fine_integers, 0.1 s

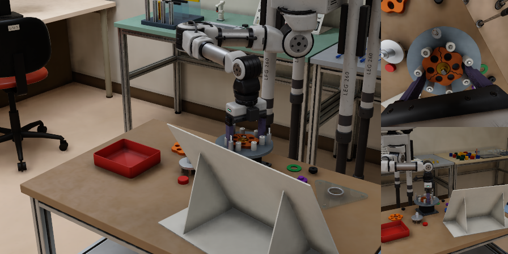R 657 46 878, 0 1 -100, -88 48 1, 96. Base. Camera 2000 778 1591, -75 -52 -40, -56 83 -1
65658,4584,87767,-16094,26980,110,9553,0,0,0

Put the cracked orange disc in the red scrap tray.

65668,4585,87788,-16087,26979,113,5553,-9,-9,0
